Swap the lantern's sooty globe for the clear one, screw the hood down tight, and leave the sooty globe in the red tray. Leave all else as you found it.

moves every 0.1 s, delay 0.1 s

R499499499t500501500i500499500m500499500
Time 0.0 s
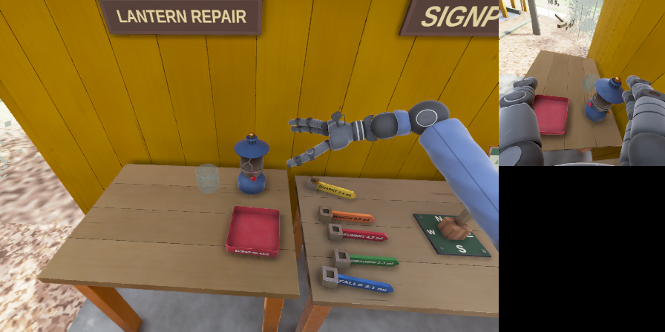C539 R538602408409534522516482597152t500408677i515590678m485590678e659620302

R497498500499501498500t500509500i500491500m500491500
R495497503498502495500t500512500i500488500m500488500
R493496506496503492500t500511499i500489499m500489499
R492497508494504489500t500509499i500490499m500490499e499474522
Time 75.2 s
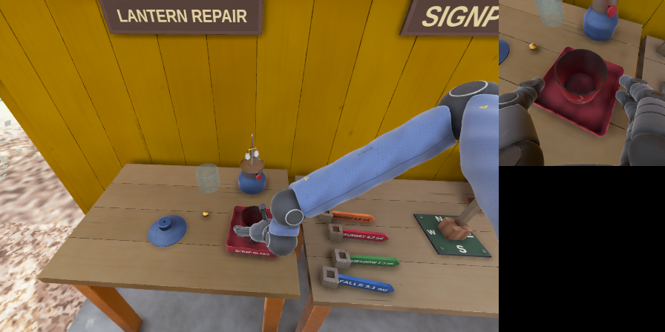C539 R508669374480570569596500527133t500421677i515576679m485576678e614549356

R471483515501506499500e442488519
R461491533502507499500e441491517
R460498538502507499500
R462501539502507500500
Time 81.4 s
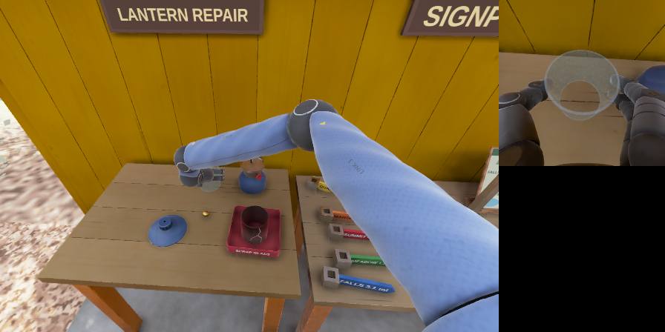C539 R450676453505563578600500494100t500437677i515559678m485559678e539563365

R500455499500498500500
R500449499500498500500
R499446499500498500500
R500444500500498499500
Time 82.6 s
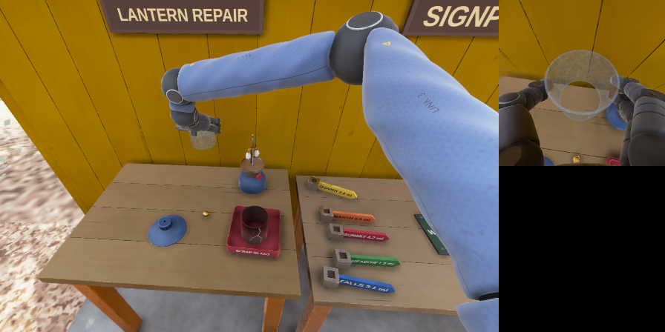C539 R451613453496563578600500505100t500437677i515559678m485559678e555521363

R539469500500497500500
R549483501500497500500
R552493501500497500500
R553499501500497500500
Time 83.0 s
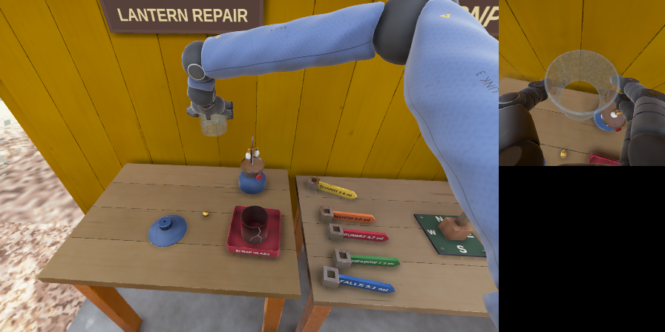C539 R466599454493563578600500509100t500437677i515559678m485559678e574512360

R553500500500497500500
R552502500e555503487
R550505500499498500500e551505486
R541517500499498500500e542514490
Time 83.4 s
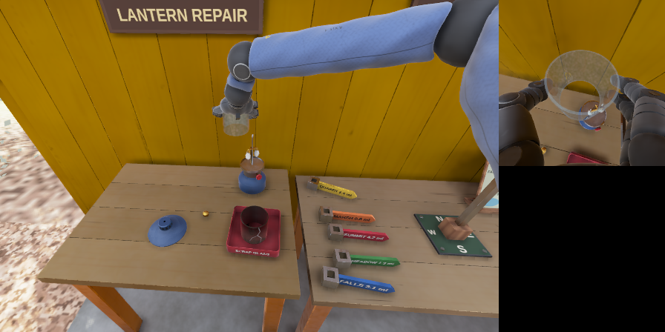C539 R489600455490562578599500513100t500437677i515559678m485559678e598513355

R531531500500498500500e531522495
R515537500
R503536499
R498528499
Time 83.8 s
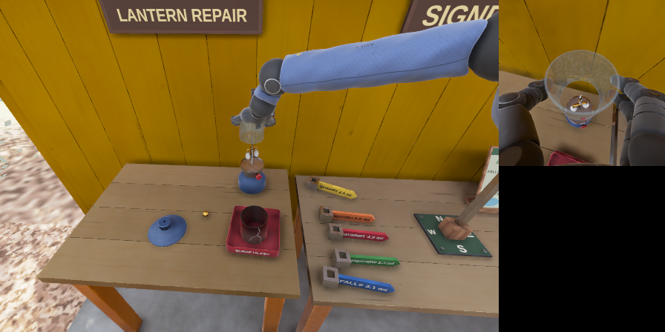C539 R502611455488563577599500516100t500437677i515559678m485559678e610519353

R499520498
R500508498
R500502498
hold
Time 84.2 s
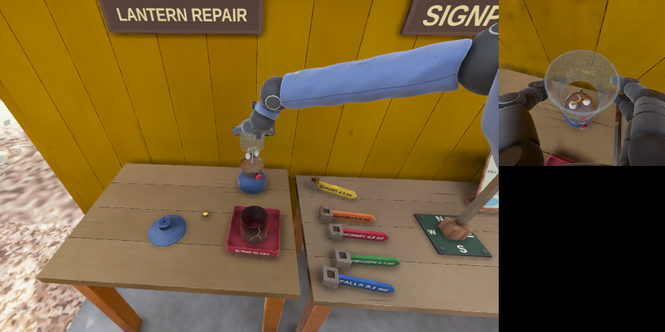C539 R503620455488563577599500516100t500437677i515559678m485559678e611525354

hold
hold
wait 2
R498498498
hold
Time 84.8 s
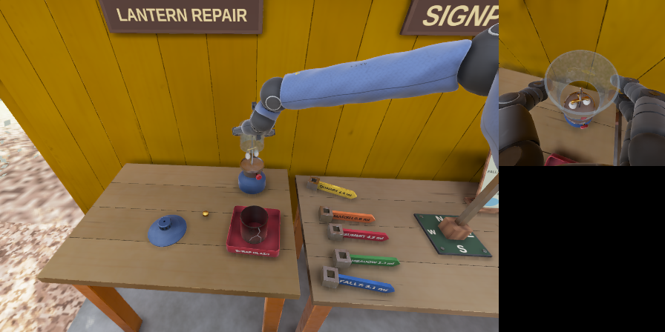C539 R503621455488563577599500516100t500437677i515559678m485559678e611525354

R498498499
hold
hold
R499508499
R499518499
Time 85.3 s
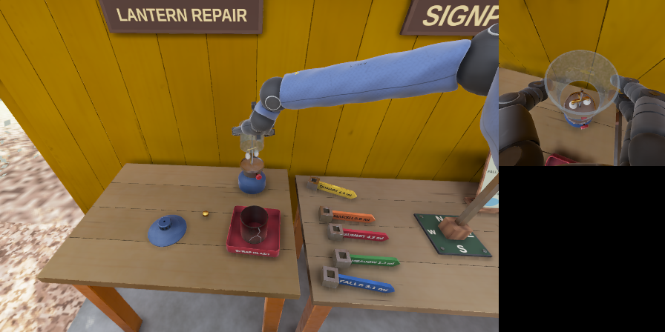C539 R503621455488563577599500516100t500437677i515559678m485559678e611525354

R499528499
R499531499
R499533498
R499529498
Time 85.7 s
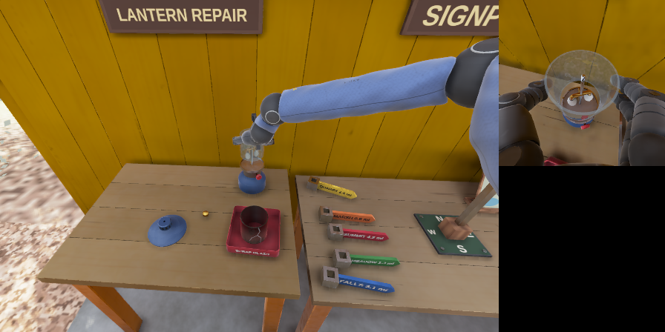C539 R503634455488563577599500515100t500437677i515559678m485559678e610532356

R499523498
R499515499
R498508499
hold
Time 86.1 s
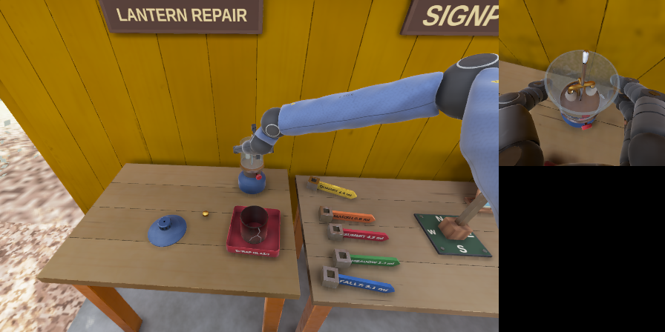C539 R503643455488563577599500515100t500437677i515559678m485559678e609538357

hold
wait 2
R500499499
R500500498
R500501498
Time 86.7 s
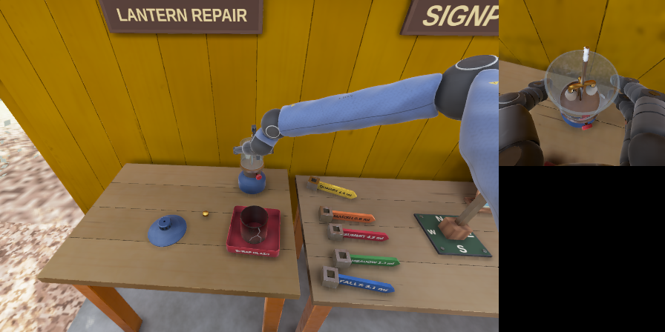C539 R503644455488563577599500516100t500437677i515559678m485559678e609539357

R500502499
R499503499
R499503499
R499502499
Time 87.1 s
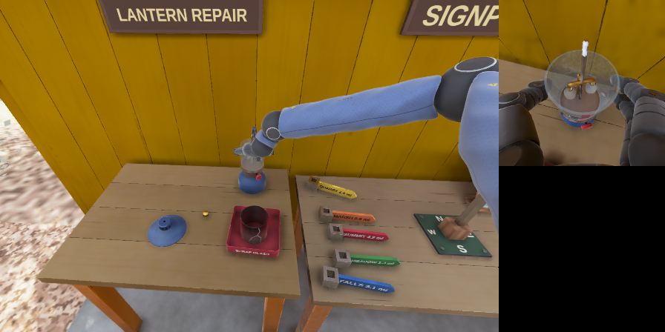C539 R503645455488563577599500516100t500437677i515559678m485559678e609540357

R499502499e498501501
R498503499
R498503499
hold
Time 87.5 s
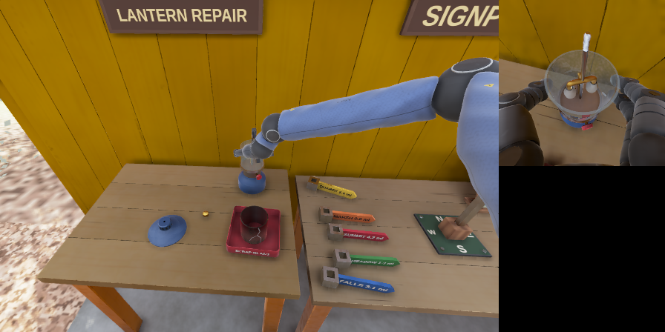C539 R503647455488562577599500516100t500437677i515559678m485559678e609540358

R500498499
hold
hold
hold
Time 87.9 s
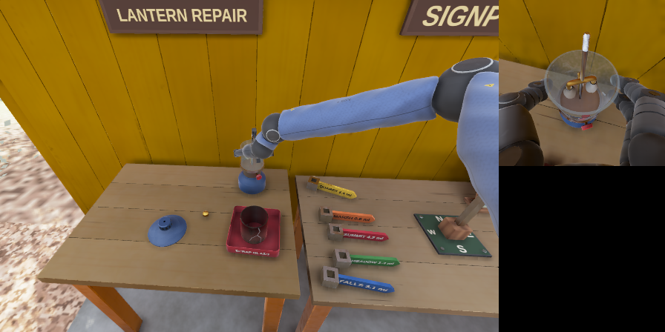C539 R503647455488563577599500516100t500437677i515559678m485559678e609540358

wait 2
R499498498t500508501i500494500m500494500
Rt500500499i500500501m500500501
R499498498t500499500i500502500m500502500
R499497498t500498500i500503500m500503500
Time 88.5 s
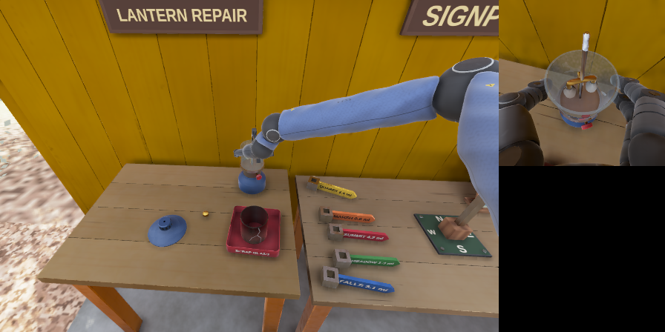C539 R503647455488563577599500516103t500436676i515561679m485560679e609540358

R499497497t500497501i500503500m500504500
R499497497t500493500i500507500m500507500
R499495494t500495500
R500491491t500498499i500504499
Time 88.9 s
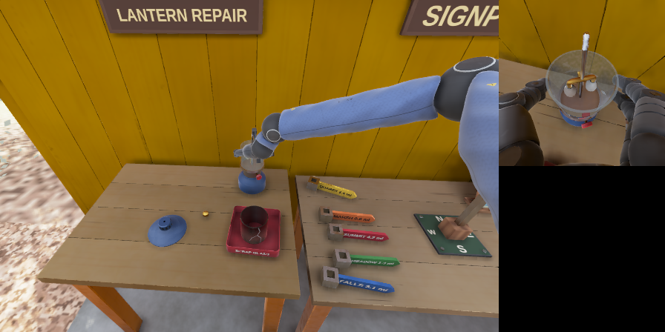C539 R503646454488563577599500516113t500430677i515566679m485566679e609540357

R501486485t500501500
R502481478t500501500
R503477471i500501500
R504474468
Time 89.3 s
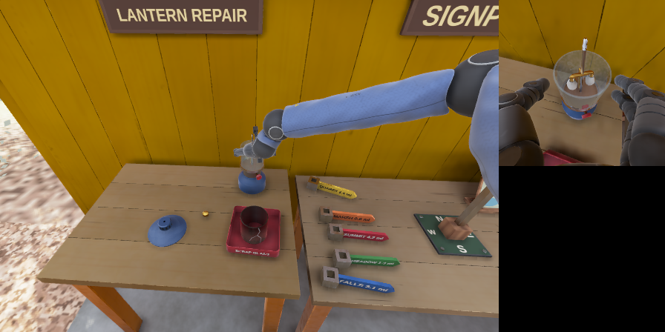C539 R504640447488562577599500516115t500430676i515568678m485568679e612536356

R503475470
R502479475
R501487485499501499500
hold
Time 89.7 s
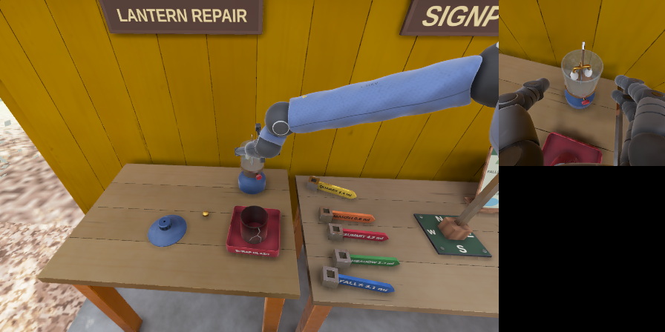C539 R506631436488562577599500516116t500430676i515569678m485568679e617530353

hold
hold
R486500493498500500500t500505500i500496500m500498499
R473501486497500500500t500512500i500488500m500490499
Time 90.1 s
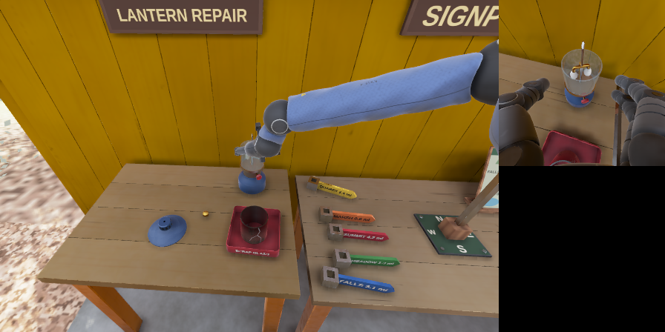C539 R506631435489563577599500515116t500430676i515569678m485568679e616529353

R461503481496500499500m500489500e463497514
R456504478494500498500t500508500i500488500m500488500
R453504476493500498500t500504500i500495500m500495500
R453504476494500499500t500504500i500495500m500495500
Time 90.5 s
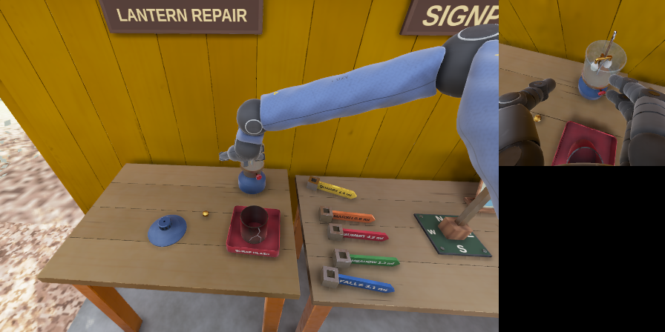C539 R490632427489569572599500515092t500442676i515556678m485556678e602527358

R453504476494500499500t500505500i500496500m500495500
R452505476493500499500t500497500i500497500m500497500
R451505476493500499500t500504500i500492500m500492500
R451505476494500499500t500502500i500499500m500499500
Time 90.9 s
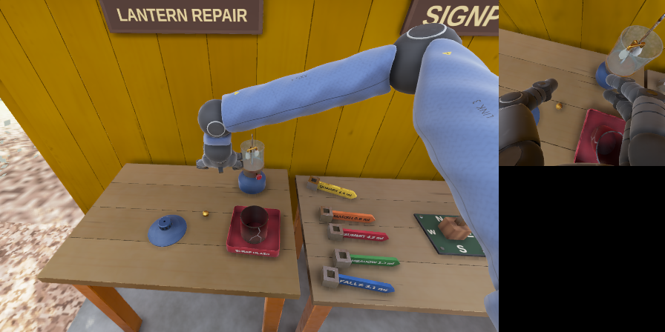C539 R470635416490576565599500516086t500444677i515552678m485552678e582527363

R452504476494500499500t500509500i500496500m500495500e450503505
R452504476494500499500t500501500i500501500m500501500e449498502
R452504476493500499500i500502500m500502500e445486497
R452505476493500499500t500498500i500502500e446489495
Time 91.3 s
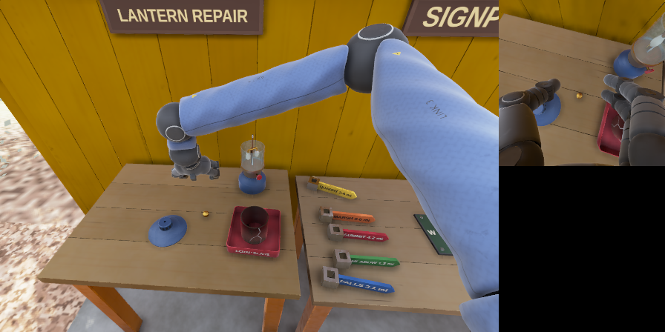C539 R450639406491581557599500515077t500449677i515549678m485548678e561527365

R452504476494500499500
R453505476493500499500
R453506476493500499500
R454509477493500499500
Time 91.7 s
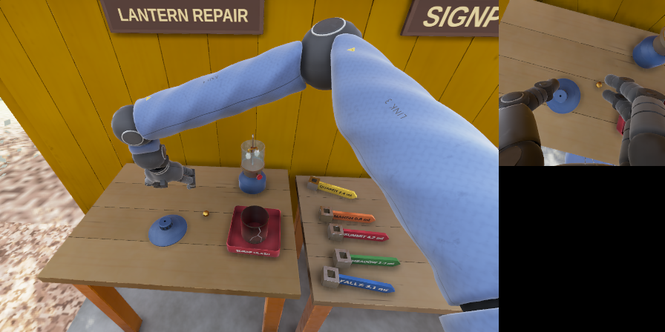C539 R430641396493587549599500515080t500448677i515550678m485551678e539525363

R461521480493500499500
R470533485493500499500
R483543492493500500500
R495546497494499500500
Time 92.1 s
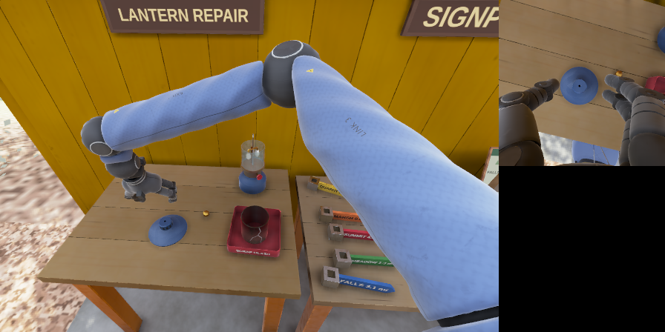C539 R415652388495592539599499515080t500448677i515550678m485551678e522534361

R501543499496499500500
R501537499498500500500
R501528499499500500500e501529502
R500520498
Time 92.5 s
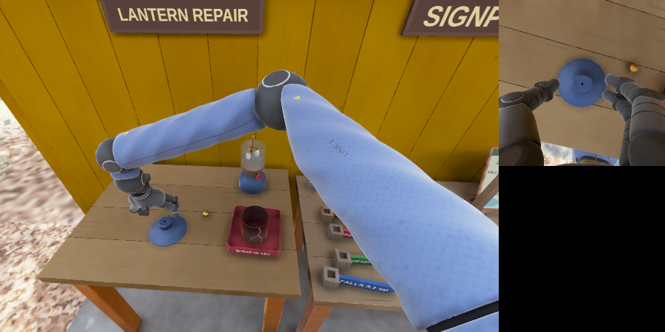C539 R414670388495594534599499515080t500448677i515550678m485551678e519547361

R501510499
hold
hold
hold
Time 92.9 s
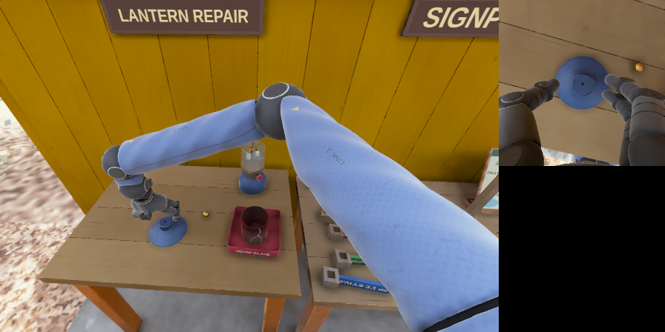C539 R415675388495594534599500515080t500448677i515550678m485551678e519553361

R500499499
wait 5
R502499499
hold
hold
hold
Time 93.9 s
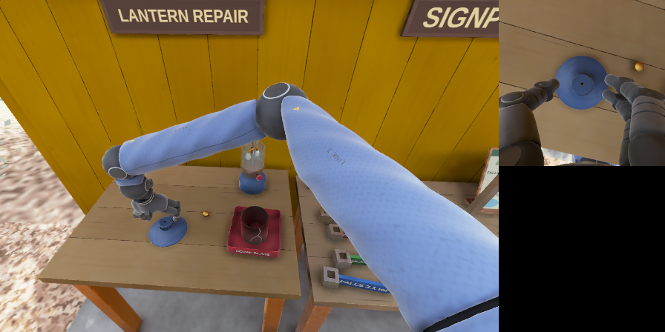C539 R415675388495594534599500515080t500448677i515550678m485551678e520553361

R503511499t500508500i500492500m500492500
R505522499t500512500i500488500m500488500
R504525499t500512500i500488500m500488500
R501519500500500501500t500512500i500488500m500488500
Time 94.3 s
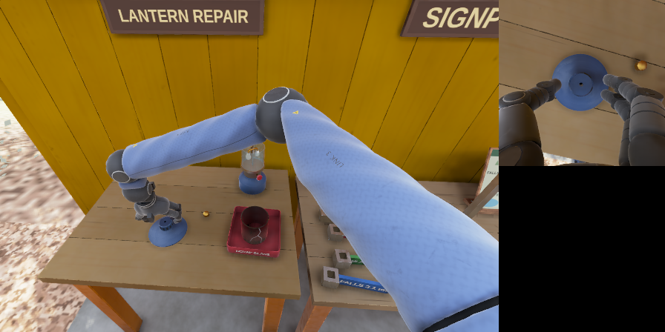C539 R416680388495594534599500515068t500454677i515544678m485545678e520556362

R500511499t500512500i500488500m500488500
Rt500502500i500498500m500499500
Rt500505498i500497499m500497499
Rt500512496i500491497m500493497
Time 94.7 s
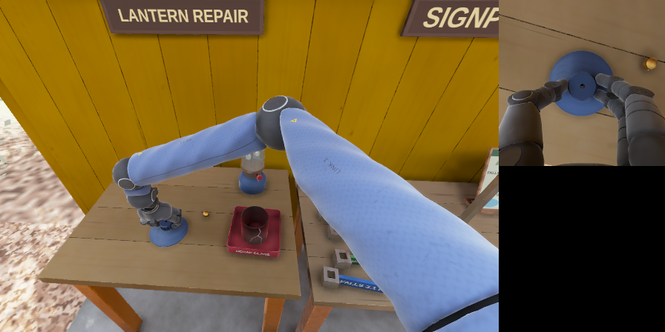C539 R416685388494594534599500515047t500465677i515534679m485534678e520560361

Rt500519494i500486496m500487496
Rt500517495
Rt500520494i500483496m500485497
Rm500484497
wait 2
R500493499
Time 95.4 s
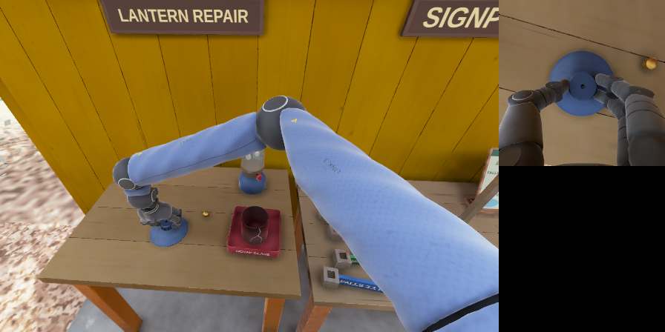C539 R416686388494594534599500515042t500468676i515532678m485531677e520560361

R500487499
R500478499
R501470498
R501461499
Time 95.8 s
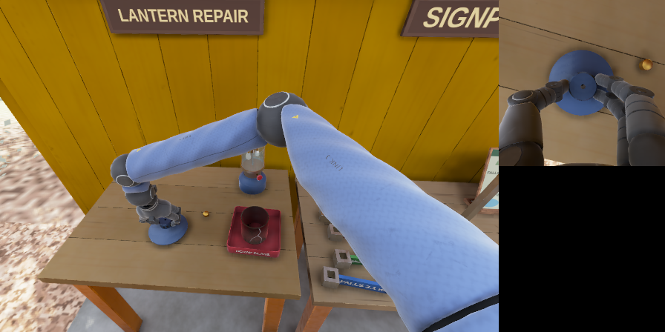C539 R416681388494594534599500515042t500468676i515532678m485531678e521557361

R500455499
R500450499
R500446499
R500444499
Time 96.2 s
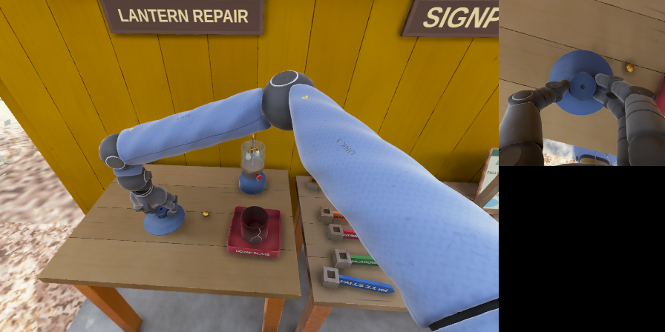C539 R416663388494594534599501515042t500468676i515532678m485531678e523546362

R500445499
R500445499
R500445499
R500444499
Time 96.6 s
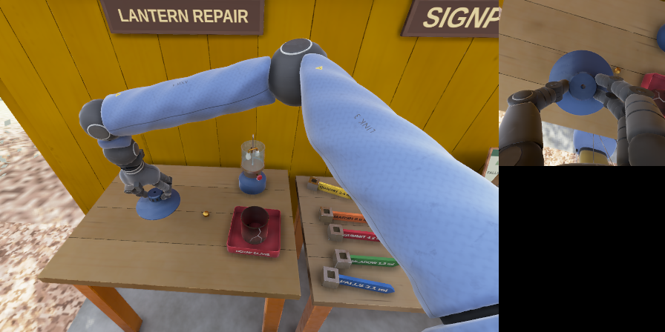C539 R416640388494594534599501516042t500468676i515532678m485531678e525531361

R501445500
R504447502
R508450506e508465491
R518456513500501500500e514451486
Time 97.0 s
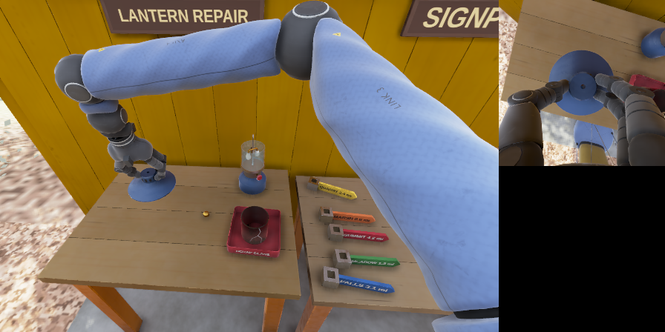C539 R417618388494594534599500516042t500468676i515532678m485531678e528518358

R528463521e521442482
R536474526e525444481
R541486529e528460486
R543495531e532482496
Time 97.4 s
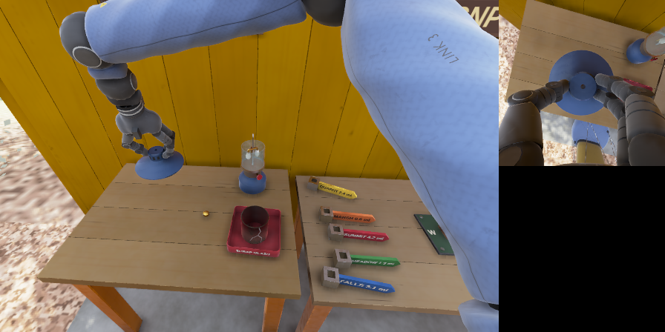C539 R427602397495594534599500515042t500468676i515532678m485531678e536494351

R544498533
R543499532
R542499531
R542499530
